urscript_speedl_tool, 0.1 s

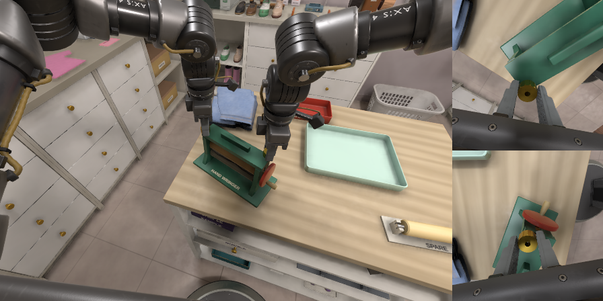R 119 418 352, 0 100 0, -5 0 -100, 29. L -63 418 448, 0 100 0, 8 0 -100, 29. Base. Camera 588, 0 76 65, 100 0 0

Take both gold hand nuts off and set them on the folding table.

speedl(in_tool([0.000, 0.000, 0.000, 0.00, 0.00, -2.08]), a=5) # right
rq_move(195) # right
speedl(in_tool([0.000, 0.000, 0.000, 0.00, -0.01, -2.09]), a=5) # left
rq_move(196) # left
set_base([0.000, 0.000, 0.00])
